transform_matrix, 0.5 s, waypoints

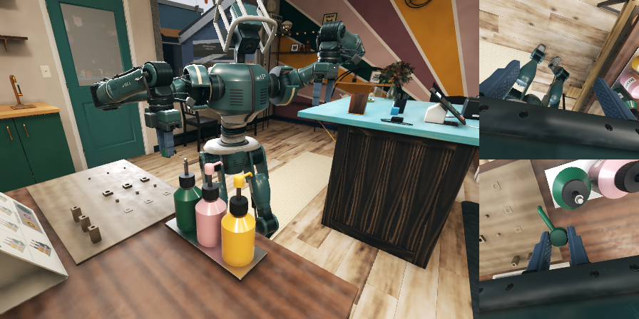R 365 -390 1069, 0 0 -100, 92 40 0, 24. L 401 142 1194, 0 0 -100, 47 -88 0, 110. Base. Camera 1031 -466 1307, -84 39 -38, 42 91 2
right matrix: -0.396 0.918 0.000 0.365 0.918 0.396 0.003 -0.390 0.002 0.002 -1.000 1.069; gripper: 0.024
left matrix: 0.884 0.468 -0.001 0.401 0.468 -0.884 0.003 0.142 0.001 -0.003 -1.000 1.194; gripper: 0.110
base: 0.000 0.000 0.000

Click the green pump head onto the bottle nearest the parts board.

right matrix: -0.306 0.952 0.000 0.384 0.952 0.306 0.005 -0.358 0.005 0.002 -1.000 1.079; gripper: 0.001
left matrix: 0.884 0.468 -0.001 0.401 0.468 -0.884 0.002 0.142 0.000 -0.003 -1.000 1.194
